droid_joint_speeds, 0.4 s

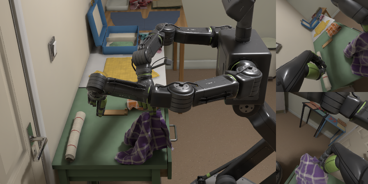R joints 100 -9 -92 66 120 -57 -21, 403 232 1010, -14 1 -99, -3 100 1, 0, tips 11 36 124, 18 50 125, 5 51 124, -10 43 56, -22 42 51. L joints 96 35 -90 48 126 -79 -79, 619 238 1008, 14 -1 -99, -5 100 -2, 0, tips 16 -42 123, 24 -53 125, 6 -48 124, -10 -41 60, -22 -40 55. Torso joints 384. Base. Camera 398 1498 1828, 4 -87 -50, -100 -3 -3

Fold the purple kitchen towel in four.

[0.12, 0.11, 0.13, 0.07, 0.02, -0.15, -0.08, 1.00, 0.000, 0.000, 0.000, 0.000, 0.000, 0.000, 0.000, 0.000, 0.000, 0.000, 0.000, 0.000, 0.000, 0.000, 0.000, 0.00, 0.00, 0.00, 0.00, 0.00, 0.00, 0.00, 0.46, -0.002, 0.076, 0.004, 0.001, -0.074, 0.001, 0.002, -0.076, 0.003, 0.000, 0.000, 0.008, -0.001, 0.000, 0.008, 0.000, 0.000, 0.000, 0.000]
